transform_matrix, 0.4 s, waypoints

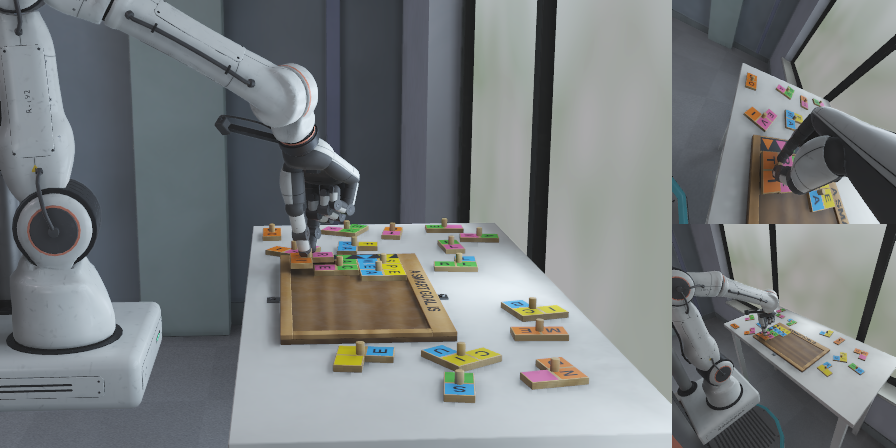R 435 162 53, -2 -1 -100, 47 88 -1, 0, tips 21 53 176, 23 81 178, 9 63 92, -14 59 81, -31 58 74. Base. Camera 384 -1474 448, 6 97 -22, 100 -6 0
matrix: -0.884 0.467 -0.017 0.435 0.467 0.884 -0.007 0.162 0.012 -0.014 -1.000 0.053; gripper: 0.000; thumb: 0.021 0.053 0.176; index: 0.023 0.081 0.178; middle: 0.009 0.063 0.092; ring: -0.014 0.059 0.081; little: -0.031 0.058 0.074
base: 0.000 0.000 0.000

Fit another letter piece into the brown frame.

matrix: -0.885 0.466 -0.015 0.437 0.466 0.885 -0.008 0.160 0.010 -0.014 -1.000 0.048; thumb: 0.021 0.058 0.175; index: 0.023 0.076 0.177; ring: -0.015 0.059 0.081; little: -0.030 0.058 0.074
